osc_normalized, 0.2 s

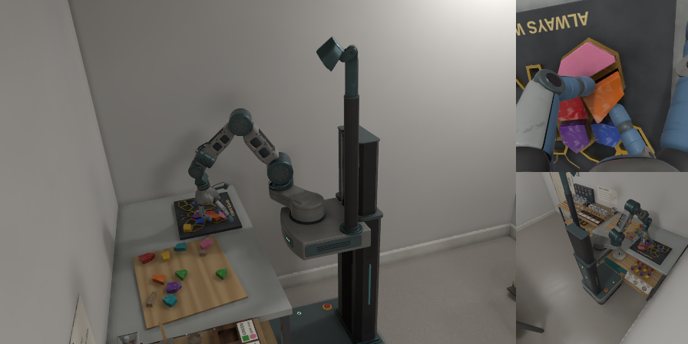R 432 -277 50, -16 -12 -98, 76 62 -20, 31, tips 0 -24 158, 115 0 146, 0 26 158, -115 0 145. Base. Camera 544 1517 1042, -17 -90 -41, -97 22 -8

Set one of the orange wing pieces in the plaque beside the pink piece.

[0.001, -0.001, -0.028, 0.000, 0.000, 0.000, 0.79, 0.000, 0.000, 0.000, 0.000, 0.000, 0.000, 0.000, 0.000, 0.000, 0.000, 0.000, 0.000, 0.000, 0.000, 0.000]
